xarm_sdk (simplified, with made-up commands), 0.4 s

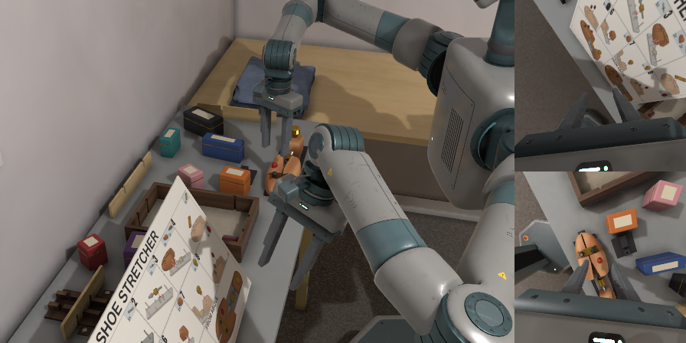R 478 -247 108, 0 0 -100, 72 -70 0, 55. L 503 312 191, 30 5 -95, 75 -63 20, 60. Base. Camera 582 1069 905, -4 -83 -55, -100 3 2
right.set_servo_cartesian([478.0, -247.3, 107.8, 179.9, -0.1, 45.7])
right.set_gripper_position(363)
left.set_servo_cartesian([502.9, 312.4, 191.4, 168.2, -12.9, 52.5])
left.set_gripper_position(399)
base.move(0.0, 0.0, 0.0)

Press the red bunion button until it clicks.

right.set_servo_cartesian([477.8, -247.4, 147.6, 179.9, -0.1, 45.7])
right.set_gripper_position(531)
left.set_servo_cartesian([502.5, 312.6, 191.2, 168.2, -13.0, 52.5])
base.move(-0.2, -0.1, 0.0)
